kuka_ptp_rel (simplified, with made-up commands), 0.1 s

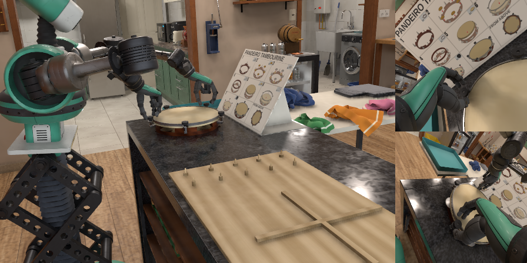R joints 108 24 -104 128 54 -64 77, 349 83 68, 4 1 -100, 78 62 4, 34, tips 15 22 124, 24 71 125, 6 72 126, -10 41 64, -21 39 58. L joints 103 51 -103 99 60 -59 62, 597 198 70, 4 -1 -100, -100 -5 -4, 35, tips 15 -22 124, 24 -71 125, 7 -72 126, -10 -40 65, -22 -40 59. Torso joints 281. Base. Camera 258 -1365 444, 18 94 -30, 98 -20 -6

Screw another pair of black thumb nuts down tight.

R: PTP_REL {A1 0.98, A2 1.35, A3 -1.26, A4 -1.81, A5 6.94, A6 6.94, A7 -13.96}
R: GRIP(34.4)
L: PTP_REL {A1 -0.22, A2 -2.92, A3 0.16, A4 -1.42, A5 -1.03, A6 -6.48, A7 8.98}
L: GRIP(34.8)
